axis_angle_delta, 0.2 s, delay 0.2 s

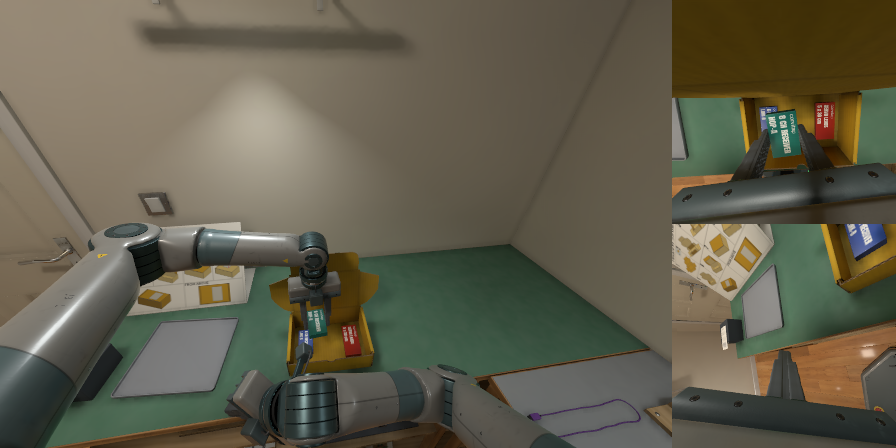R 350 205 121, 26 67 -69, -25 -65 -72, 0. L 554 45 107, -1 1 -100, 18 -98 -1, 50. Base. Camera 146 -2 685, 85 -2 -52, -2 -100 0

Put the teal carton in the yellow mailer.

right position: 0.0 0.0 0.0
left position: 0.3 -3.1 -0.8; rotation: -0.06 -0.02 -1.00 5.2; gripper: 4.0
base: 0.0 0.0 0.0
